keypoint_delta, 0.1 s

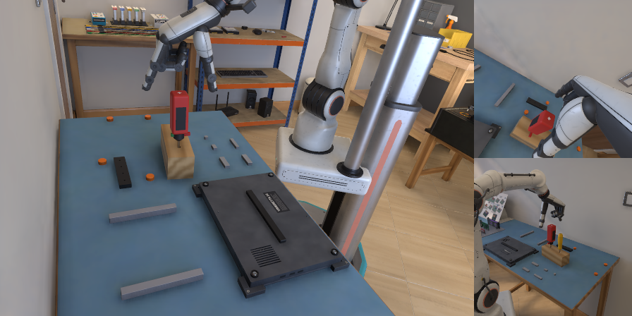R -102 296 794, 0 100 -2, -96 -1 -29, 99, tips 21 -15 175, 21 148 176, 8 62 105, -14 57 94, -30 55 84. Base. Camera 1345, 7 52 85, 99 -13 0

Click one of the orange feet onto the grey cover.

R493490502482499496519500505t500516501i500489501m500500500r500500500l501500500 B500500500
